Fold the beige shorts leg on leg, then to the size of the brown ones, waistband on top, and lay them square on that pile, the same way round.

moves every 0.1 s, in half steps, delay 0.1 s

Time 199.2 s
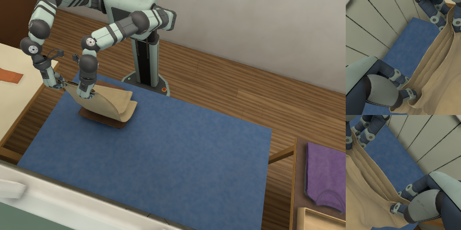C566 R390703376524592531495533406000t513531604i518543606m504543606r489539602e381650454 L421703366502592538550466579000t513469605i518457606m504458606r489461602e478651422

R511498527 L515500527500498500500 B513501497
R511498529500498500500 L515498529 B514501497
R511498529 L515498529 B514501497
R512498531e480502510 L514500531 B515502497
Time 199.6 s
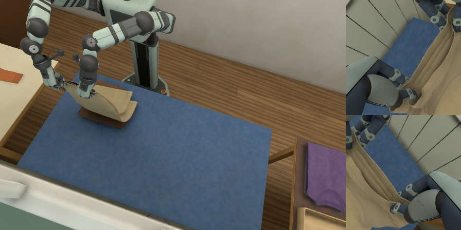C566 R390703376524592531495533406000t513531604i518543606m504543606r489539602e375648454 L421703366502592538551466579000t513469605i518457606m504458606r489461602e483647416

R514498531e480502510 L516498532500498500500 B516502497
R514500531500498500500 L518498532 B516502497
R514498531 L518500532 B516501497
R513498535 L515498536 B517501496
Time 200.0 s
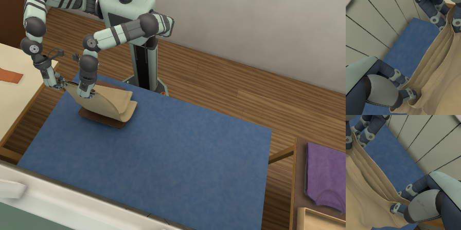C566 R391703376524592531495533406000t513531604i518543606m504543606r489539602e368647452 L421703366502592538550466579000t513469605i518457606m504458606r489461602e488644409

R512498535502498500500 L515498536502498500500 B517501496
R512498535 L515498536 B517502496
R514498533500498500500 L518500534500498500500 B518502497
R516498532 L520500532 B518502497
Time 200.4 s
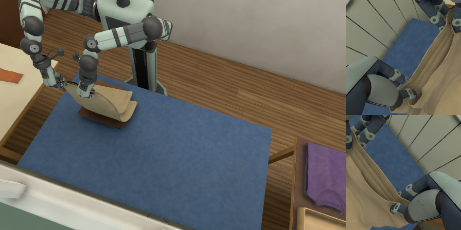C566 R390703376524592531495533406000t513531604i518543606m504543606r489539602e362646450 L421703366502592539551466579000t513469605i518457606m504458606r489461602e492642402

R514500531 L518498532e523500498 B517501497
R514498533502498500500 L516498534500498500500 B516501496
R512498533 L516498534 B516502496
R512498533500498500500 L516498534 B516502497
